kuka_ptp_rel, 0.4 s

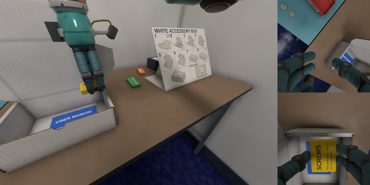R joints 84 36 -62 97 -99 98 72, 445 -38 929, 1 -1 -100, -100 -8 0, 40, tips 0 -30 145, 12 28 146, -12 27 146. L joints 26 113 -15 122 -64 54 -21, 397 339 1030, 30 -30 -91, 57 -70 42, 29, tips 0 23 146, 12 -22 146, -12 -22 146. Torso joints 474. Base. Head -28 33. Camera 187 -41 1045, 74 -39 -55, -47 -88 0

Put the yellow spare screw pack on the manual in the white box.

R: PTP_REL {A1 -3.29, A2 -5.07, A3 -4.14, A4 -6.07, A5 -5.50, A6 -5.14, A7 0.77}
R: GRIP(25.4)
L: PTP_REL {A1 -0.03, A2 0.11, A3 -0.12, A4 -0.07, A5 0.17, A6 -0.13, A7 -0.22}
L: GRIP(28.9)
